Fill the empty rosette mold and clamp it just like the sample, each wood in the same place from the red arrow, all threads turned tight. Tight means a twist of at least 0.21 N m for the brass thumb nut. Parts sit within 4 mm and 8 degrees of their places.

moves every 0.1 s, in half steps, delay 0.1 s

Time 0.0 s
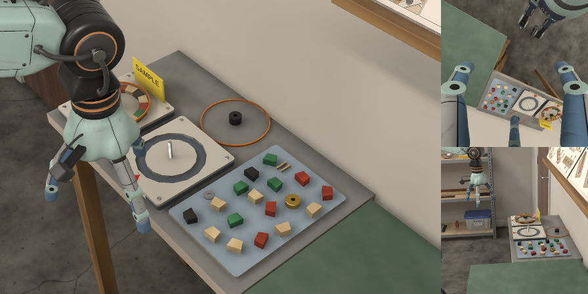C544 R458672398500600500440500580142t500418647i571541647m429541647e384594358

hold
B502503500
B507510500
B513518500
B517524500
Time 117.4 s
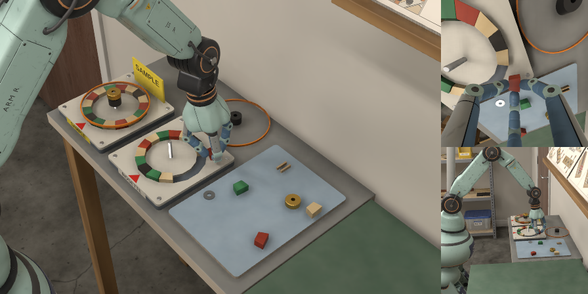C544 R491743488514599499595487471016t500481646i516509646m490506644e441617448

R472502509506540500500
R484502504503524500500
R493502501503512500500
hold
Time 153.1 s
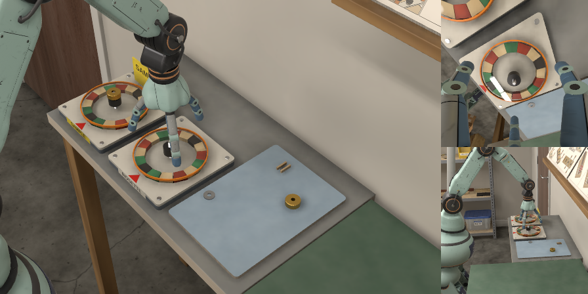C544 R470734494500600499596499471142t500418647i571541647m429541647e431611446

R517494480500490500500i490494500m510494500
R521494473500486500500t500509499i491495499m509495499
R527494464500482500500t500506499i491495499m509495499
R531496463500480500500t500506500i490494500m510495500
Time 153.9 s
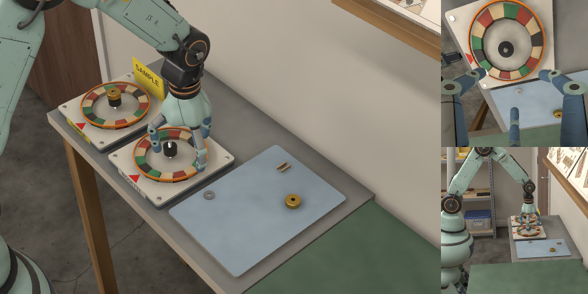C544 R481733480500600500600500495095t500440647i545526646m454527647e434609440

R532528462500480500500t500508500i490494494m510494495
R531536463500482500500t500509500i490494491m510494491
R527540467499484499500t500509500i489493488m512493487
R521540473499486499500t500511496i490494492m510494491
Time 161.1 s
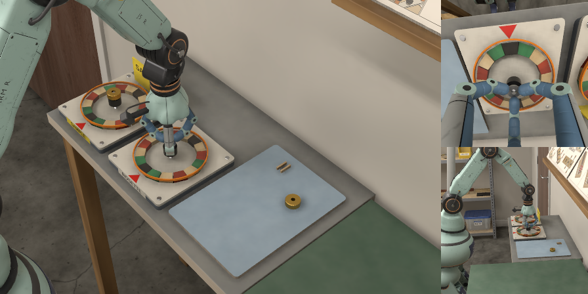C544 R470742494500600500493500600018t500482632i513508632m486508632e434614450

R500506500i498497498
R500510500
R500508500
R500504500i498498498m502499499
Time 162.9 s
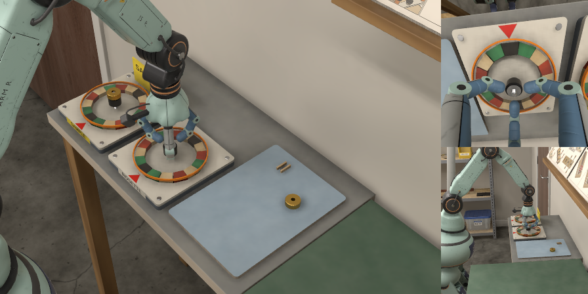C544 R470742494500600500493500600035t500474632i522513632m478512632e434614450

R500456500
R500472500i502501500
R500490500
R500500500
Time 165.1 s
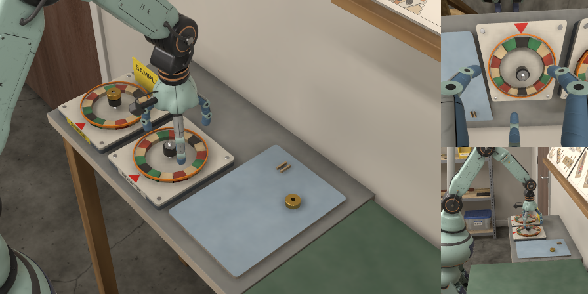C544 R477733491500600500485500599120t500431647i558534647m441534647e434611444

R606494447499466499500t500505500i490494500m510494500
R607502446499466499500t500506500i490494500m510494500
R609508444499466499500t500508500i490494500m510494500
R611518444500464497500t500509500i490494500m510494500
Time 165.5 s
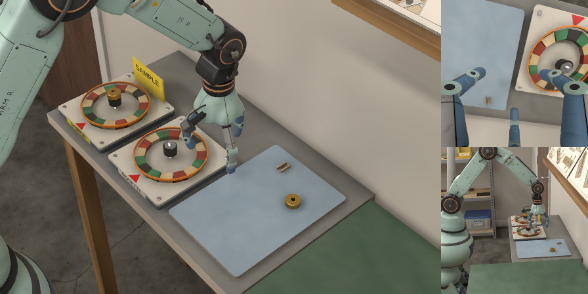C544 R498732479499600500461500592097t500438647i546527647m453527647e443615441

R607526446500466497500t500509500i490494500m510494500
R599534449499468499500t500509500i490494500m511494500
R587538457499472499500t500508500i490494500m511494500
R565538469501478499500t500511500i495497500m506497500
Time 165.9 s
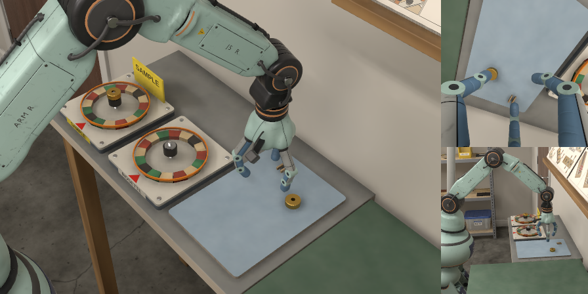C544 R522737467499600500439500579071t500450647i535520647m465520647e457625438

R542536480501486499500t500512500i495498500m505497500
R521526490t500512500i497498500m503498500
R506518497499498499500t500501499m503498499
Rt500504499i492495498m508496498
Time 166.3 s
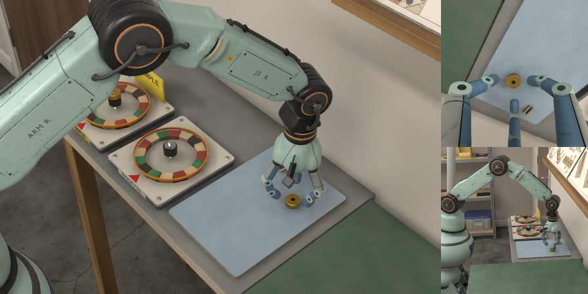C544 R532744462499600500430499572051t500463647i528516647m472516647e465633437

Ri498499499m502499499
Rt500508499i494497498m506497498
Rt500503500i503502501m497502501
Ri499499500m501499500
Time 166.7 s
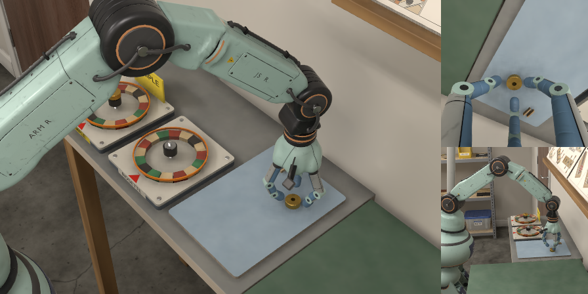C544 R532745462500600500430500572041t500467646i523513645m477513645e465633437

Rt500500501i504502502m496502502
Ri503502501
hold
Ri501501500
hold
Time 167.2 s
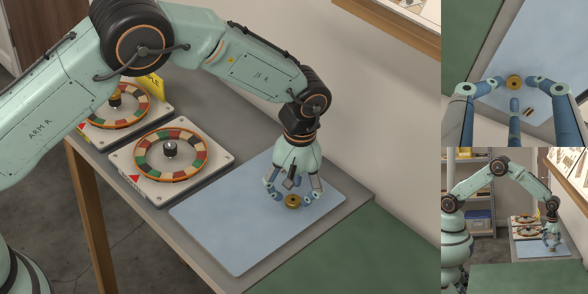C544 R532745462500600500430500572045t500469647i526515647m474515647e465633437

R500502500
R500510500
R500518500t500501500i499499500m502499500
R500520500t500504499i494497498m506497498
R500518500t500504500i496498500m503498500
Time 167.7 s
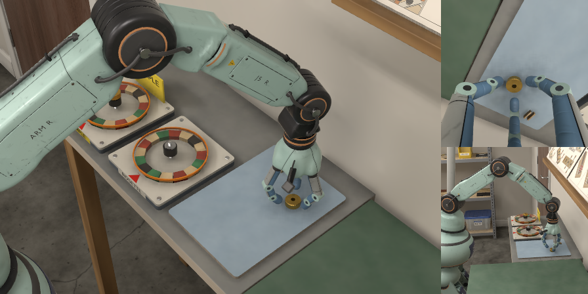C544 R532748462500600500430500572043t500470647i526515647m475514647e466634437

R500512500t500503499i496498499m504498499
R500506500t500502501i500500501m500500501
Rt500503499i496497498m505497498
Rt500503500i497498500m503498500
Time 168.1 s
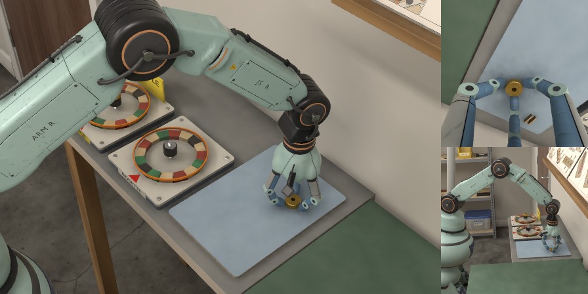C544 R532750462500600500430500572035t500474646i522513646m478513646e467636438

Rt500505500m504498500
Rt500503501i498499501m502499501
Rt500501500i500500501m499500500
Rt500502499i496498499m504497498
Rt500506497i492495496m509495496
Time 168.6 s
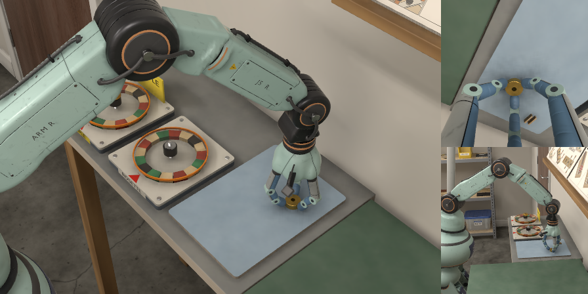C544 R532750462500600500430500572028t500477647i519511646m481511647e467636438

Rt500508496i489493494m512493494
hold
Rt500508497
Rt500508497
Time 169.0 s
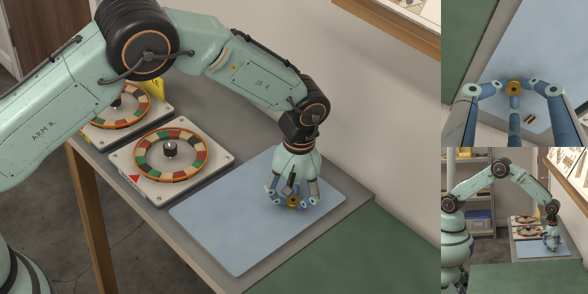C544 R532750462500600500430500572025t500478646i518510645m483510645e467636438

Ri490495496
R500498500
R500490500
R500478500
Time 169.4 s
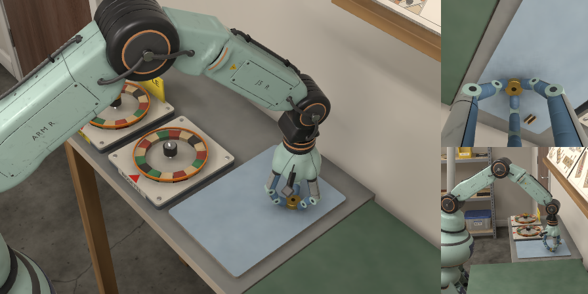C544 R532750462500600500430500572025t500478646i518510646m483510645e467636438

R499462501500498500500
R492448506500494500500
R466444517500480500500t500509496i489494494m510493495
R439448530500462500500
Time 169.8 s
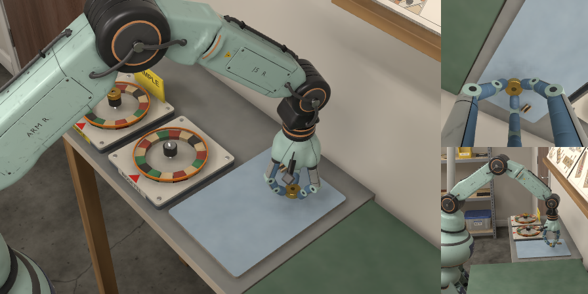C544 R531741463500600500428500569025t500478646i518510646m483510645e464632437

R413460543500444500500
R394474553500434500500i490494495
R383486559499426501500
R380496562499424501500
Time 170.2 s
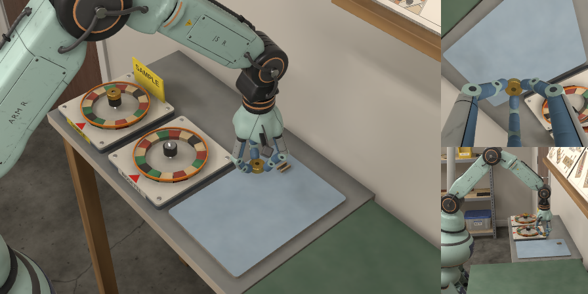C544 R511733473501600500405501532025t500478646i517510645m483509645e452620439

R380504562499424501500
R379506560500424503500
R387506554501428501500
R400506550501436501500
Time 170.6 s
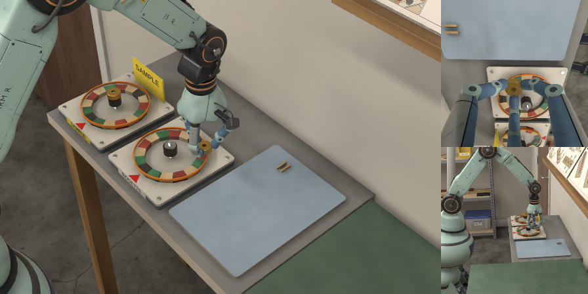C544 R484734486501600499403500475025t500478646i517510645m483509645e439613443

R425506539500452503500i491493495m511494495
R453504524500470503500
R477502511501486501500
hold
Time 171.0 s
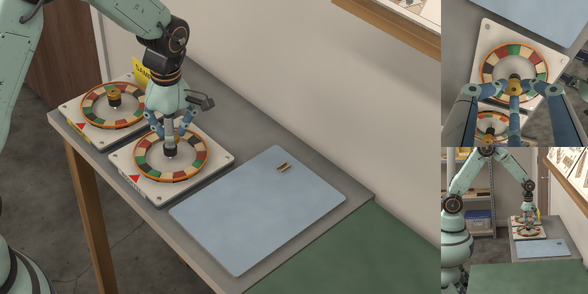C544 R470735493500600499416500445025t500478646i517510645m483510645e432611446

hold
hold
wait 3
R499502501
R497504500
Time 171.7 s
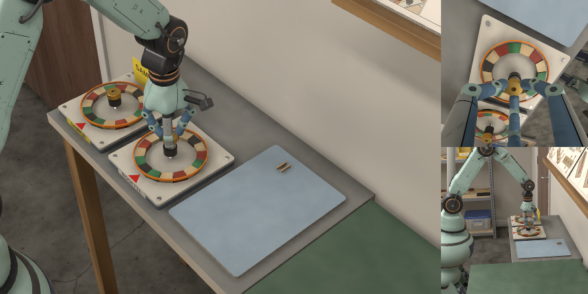C544 R470735494500600500416500445025t500478646i518510645m483510645e432611446

R497506500
R499506499
R500508500
R500510500
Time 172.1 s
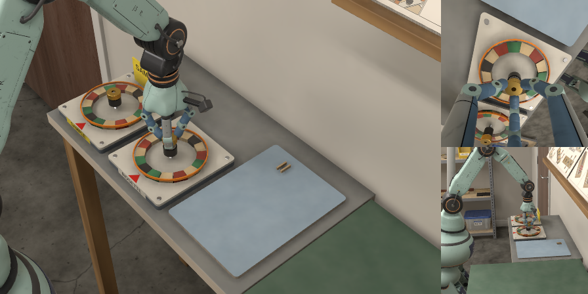C544 R469736494500600500416500445025t500478646i518510645m483510645e432611447

hold
R500502500
Rm510493495
hold
R500502500500504500500
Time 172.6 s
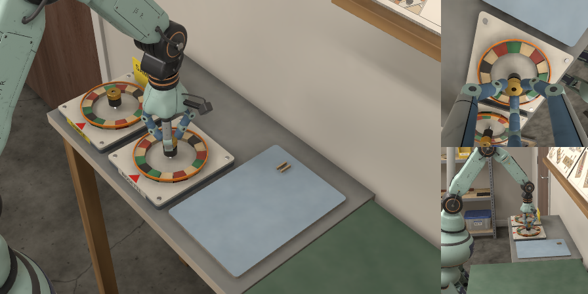C544 R469738493500600500416500445025t500478646i518510645m483510645e432612447

R500502500500524500500
R500502500500550500500
R500502500500580500500
R500502500500604500500
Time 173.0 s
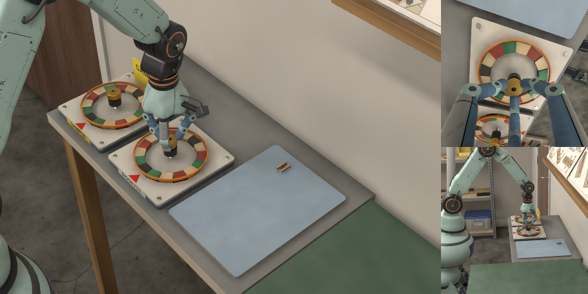C544 R469738494500600500408500462025t500478646i518509645m483510645e432612447

R500502500500616500500
R501502499499618501500m509492495
R501502499499618501500
R500502497500618500500
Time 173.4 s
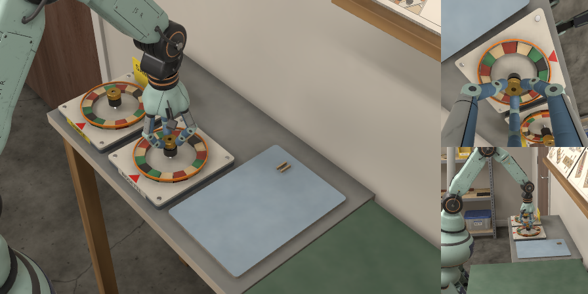C544 R469738494500600500409500542025t500478646i518510645m483510645e432612448

R499502499500616500500
R499502499500618500500
R499502499499620501500
R497502497500618503500
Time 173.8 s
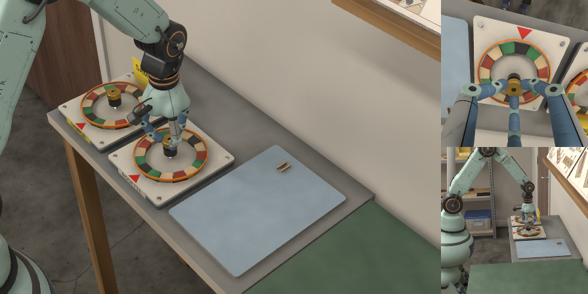C544 R470738494501600500474500597025t500479645i517510645m483510645e432612448

R497502497500618500500
R497502497500618500500
R497502497500618500500
R497502497500618500500
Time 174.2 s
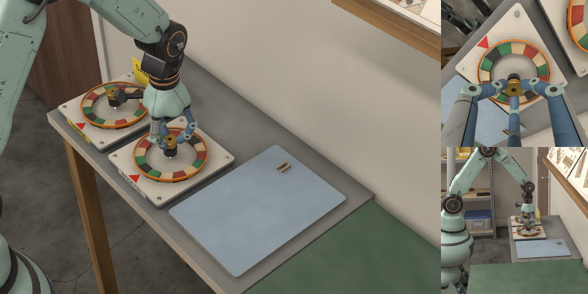C544 R470738494500600500558500581025t500479645i517510645m482510646e432612448

R496502499501618501500
R496502499501618501500
R497502500499616501500
R497502500499616501500
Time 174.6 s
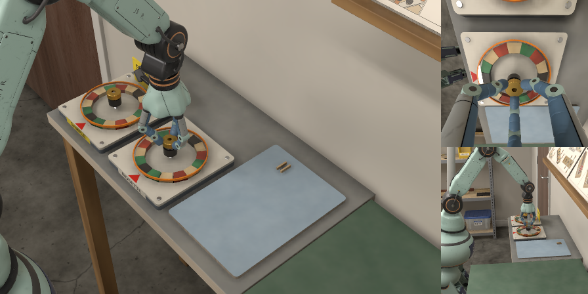C544 R470738494500600500600500506025t500479645i517511645m483510645e432612447

R497502500500618500500
R497502500500618500500
R496502501500618500500
R496502501500618500500
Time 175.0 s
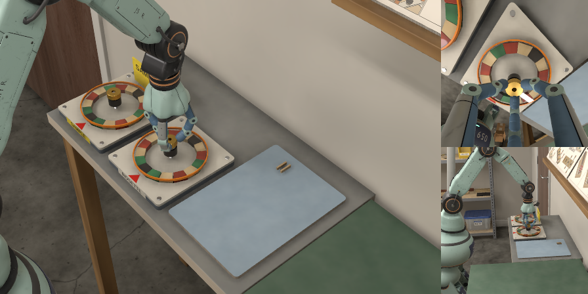C544 R470738493500600499569500428025t500479645i518510645m483510645e433612448

R499502501500618500500
R499502501500614500500t500506498i492494496m507493496
R499502501500594500500t500502499i497498499m502498499
R499502501500564500500t500499500i501501500m499501500
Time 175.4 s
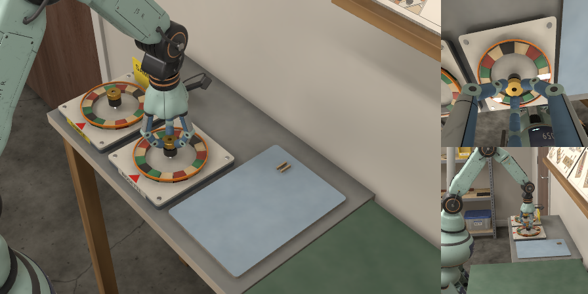C544 R469738493500600500490499401025t500479645i518510645m483510645e433612448

R501502501500514500500t500497500i502502500m497502500
R503502500500462500500
R503502500501420499500m498500500
R500500500501394499500t500501500
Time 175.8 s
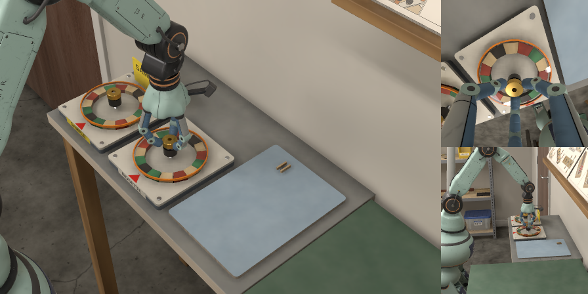C544 R470738493500600500477499403030t500476645i520512645m481512645e433612448

R500500500500384500500t500499501i502501501m497501501
R500500500500380500500
R500500500500382500500
R500500500500382500500t500498500
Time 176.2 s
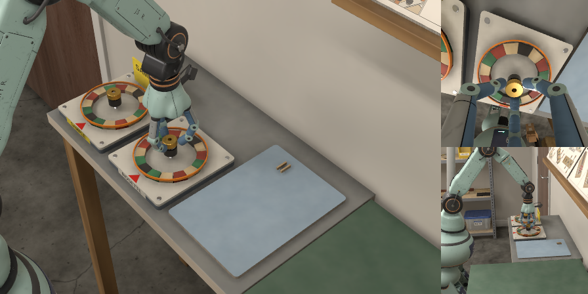C544 R470738493500600500557500418034t500475646i522512646m479513646e433612448

R500502500500380500500i501501500m499500500
R500502500500380500500m499500500
R500502500500382500500
R500500500500382500500
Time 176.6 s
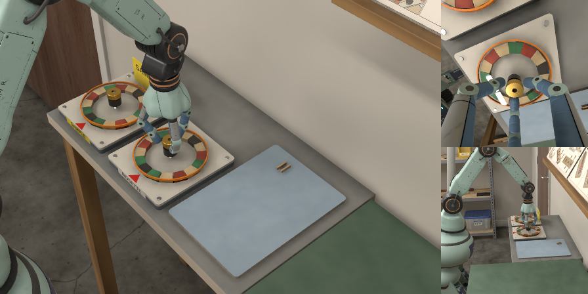C544 R470739493500600500600500493036t500473646i523513646m478513646e433612448

R500500500500380500500
R500500500500382500500m499500500
R500502500500382500500
R500500500500382500500
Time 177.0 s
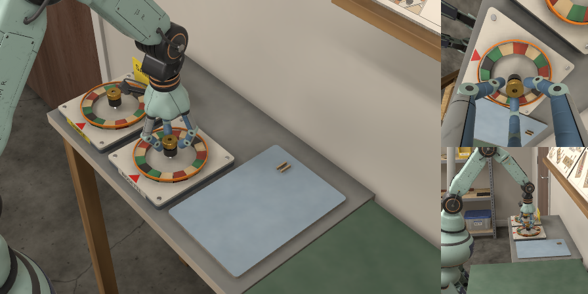C544 R470739493500600500568500573037t500473646i523513646m477513646e433612448

R500500500500382500500
R500500500500382500500
R500500500500382500500
R500500500500382500500
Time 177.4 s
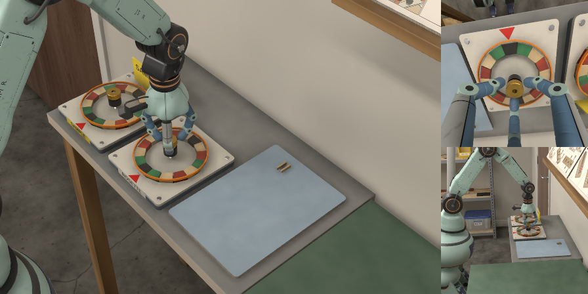C544 R470739493500600500486500599037t500473646i523513646m476513646e433612448

R500500500500382500500
R500500500501382499500
R500500500501382499500
R500500500499382499500
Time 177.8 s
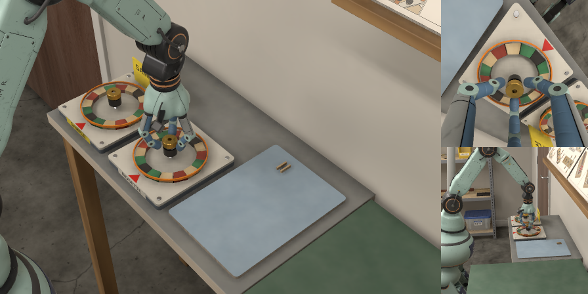C544 R470739493500600500414500551037t500473646i523513646m476513646e433612448

R500500500499380499500
R500500500500384500500t500504500i497498500m504498500
R500500500500408500500
R500500500500432500500t500504500i497498500
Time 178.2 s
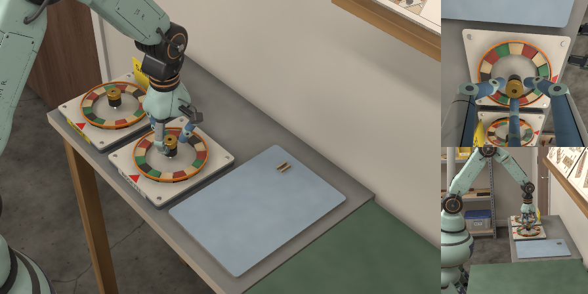C544 R470739493500600500406500466036t500474646i522513646m477513646e433612448

R500500500500464500500t500499500i500499500m501500500
Rt500503499i496497498m505498498
Rt500508497i490495496m510495496
R500500500500500500500t500511496i487493494m513492494
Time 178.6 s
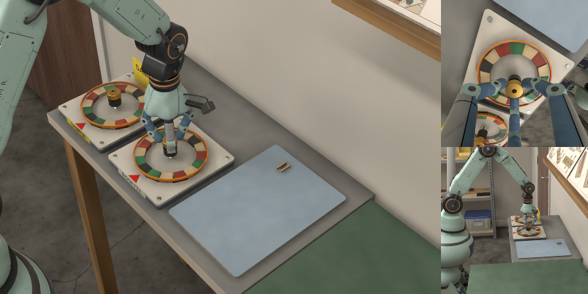C544 R470739493500600500421500439030t500477646i520511646m481511646e433612448

hold
R500500500500504500500
R500500500500526500500
R500500500500552500500
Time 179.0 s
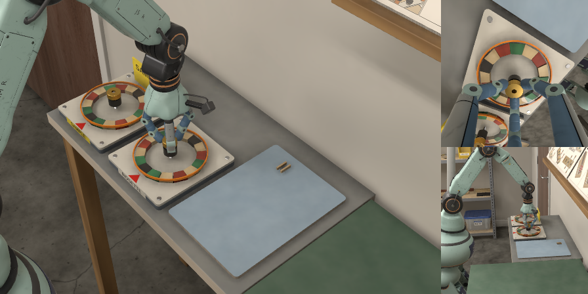C544 R470739493500600500420500439025t500479646i518510645m482511646e433612448

R500500500500582500500
R500500500500604500500
R500500500500614500500
R500500500500618500500
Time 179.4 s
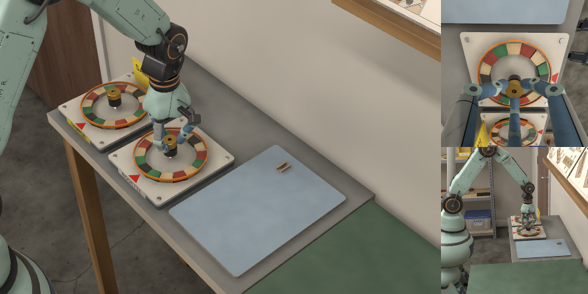C544 R470739493500600500400500492025t500479646i518510645m482511646e433612448

R500500500500620500500
R500500500500618500500
R500500500500618500500
R501500499500620500500
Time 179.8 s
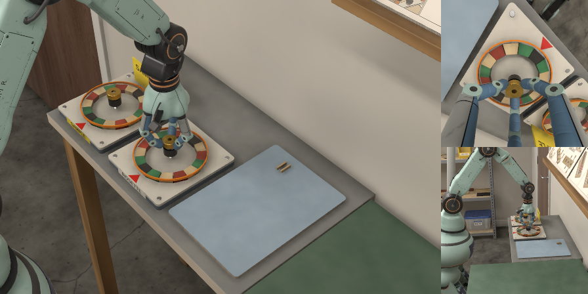C544 R470739493500600500431500572025t500480646i518510645m482511646e433612448

R501500499500618500500
R501500499501618501500
R501500499501620501500
R501500499500618500500i487495495
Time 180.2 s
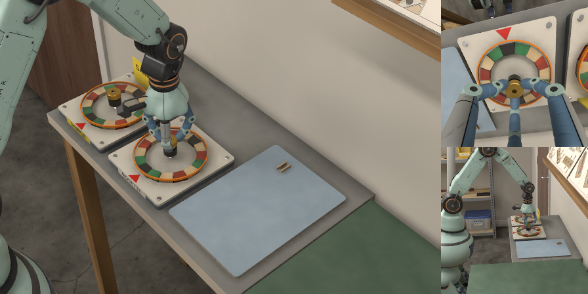C544 R470739494500600500514500599025t500480645i518510645m483511645e433612448

R500500500500618500500
R500500500500618500500
R501500499500618500500
R501500499500620500500
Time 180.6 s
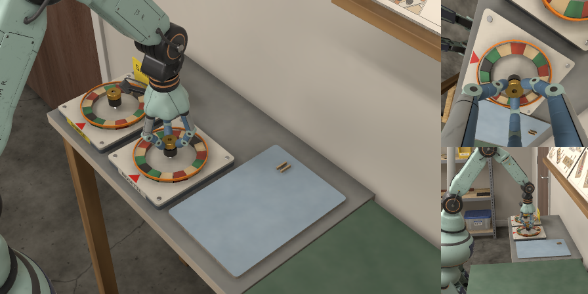C544 R470739494500600500585500552025t500480646i519510646m483511645e433612448

R500500497500620500500
R500500497500618500500
R500500497500618500500
R499500499500620500500
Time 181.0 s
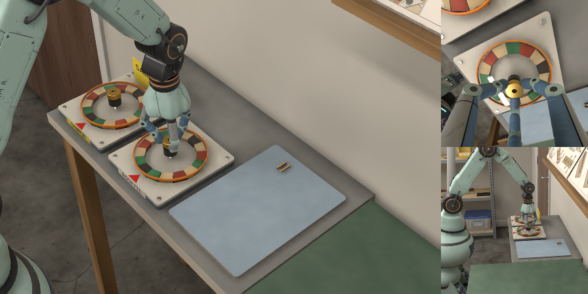C544 R470739494500600500594500466025t500480646i519510646m483511645e433612448

R499500499500618500500
R499500499500616500500
R499500499500618500500
R499500499500616500500t500506498i490497496m508494496
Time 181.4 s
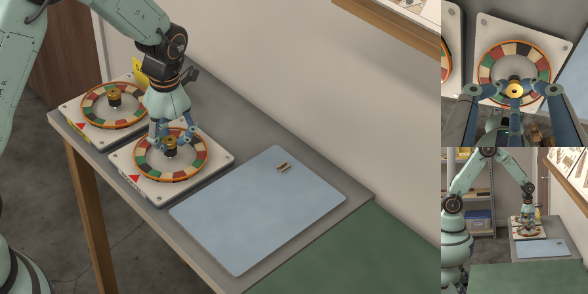C544 R470739494500600500533500406025t500480646i518510646m483511645e433612448

R499500499500594500500t500502499i496499499m503498499
R500500500500562500500t500499500i501501500m499501500
R500500500500512500500t500497500i503502500m497502500
R500500500500462500500t500497500
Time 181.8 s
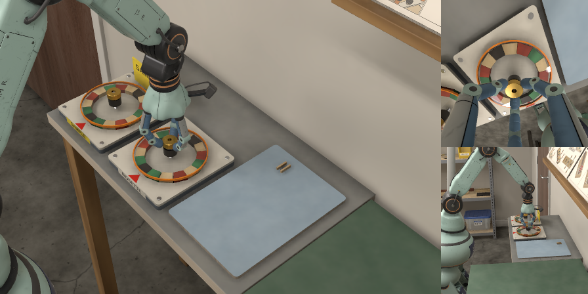C544 R470739493500600500465500406027t500478646i519510646m482511646e433612448

R500500500500420500500
R500500500500394500500
R500500500500384500500i501501500m499500500
R500500500500380500500t500499500m498501500
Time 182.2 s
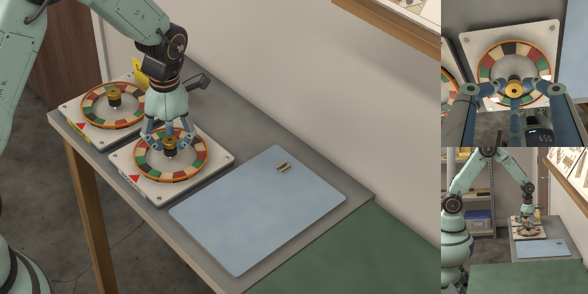C544 R470739493500600500515500401033t500475646i521512646m480513646e433612448

R500500500500382500500i501501501m498501501
R500500500500382500500t500498501i501501501m498501501
R500500500500382500500
R500500500500382500500m499500500
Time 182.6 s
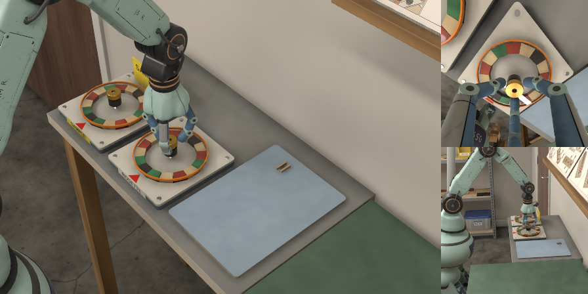C544 R470739493500600500587500450036t500474646i523513647m478514646e433612448

R500500500500382500500
R500500500500382500500
R500500500500380500500
R500500500500380500500
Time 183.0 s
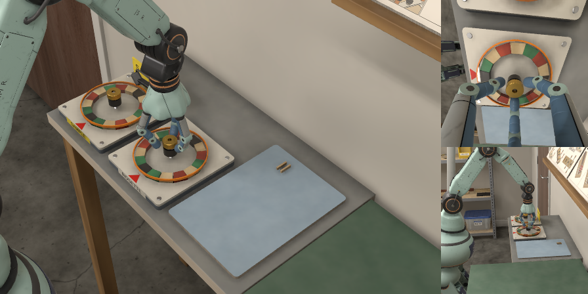C544 R470739493500600500593500536037t500473647i523513647m477514646e433612448

R500500500500380500500
R500500500499382499500
R500500500499382499500
R500500500500382500500
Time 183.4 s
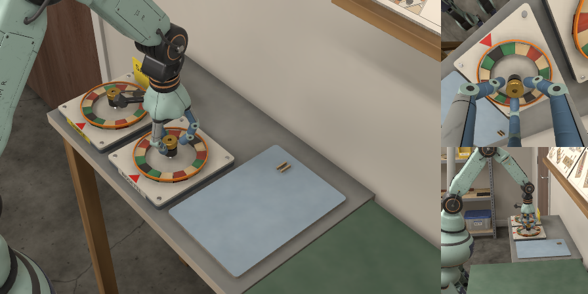C544 R470739493500600500530500595037t500473647i523513647m477514646e433612448

R500500500500382500500
R500500500500382500500
R500500500500380500500
R500500500500382500500
